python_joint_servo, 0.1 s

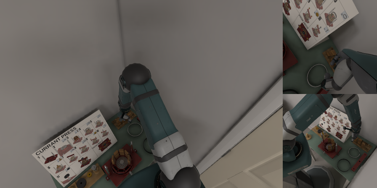R joints -4 53 104 10 -32, 545 33 170, -28 -35 -89, 76 49 -43, 19, tips 17 23 106, 17 70 108, 6 44 74. Torso joints 842. Base. Camera 14 143 1014, 64 -26 -72, -38 -93 0
arm.servo_j([-0.078, 0.930, 1.808, 0.171, -0.564])
arm.gripper.move(0.019)
arm.move_thumb(0.017, 0.023, 0.106)
arm.move_index(0.017, 0.070, 0.108)
arm.move_middle(0.006, 0.044, 0.074)
torso.move(0.842)
base.move(0.000, 0.000, 0.000)

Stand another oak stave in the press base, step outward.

arm.servo_j([-0.025, 1.033, 1.608, 0.268, -0.493])
arm.move_middle(0.006, 0.043, 0.073)
